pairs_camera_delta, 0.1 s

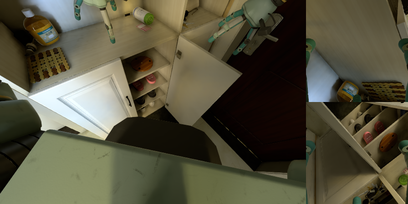R 294 -267 448, -38 24 89, -75 -64 -15, 142, tips 0 -82 146, 71 41 147, -71 41 147. L -195 -310 412, -25 12 96, 49 87 2, 142, tips 0 82 147, 71 -41 147, -71 -41 147. Camera 1356, 0 -51 -86

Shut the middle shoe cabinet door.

R: position x=+66 y=-10 z=+8 rotation rx=-3.6 ry=+4.1 rz=-4.8 index index_x=-1 index_y=+0 index_z=+0 middle middle_x=+0 middle_y=+0 middle_z=+0 | L: position x=+0 y=+0 z=+0 rotation rx=+0.0 ry=+0.1 rz=+0.0 thumb thumb_x=+0 thumb_y=-1 thumb_z=+0 index index_x=+0 index_y=+1 index_z=+0 middle middle_x=+0 middle_y=+0 middle_z=+0
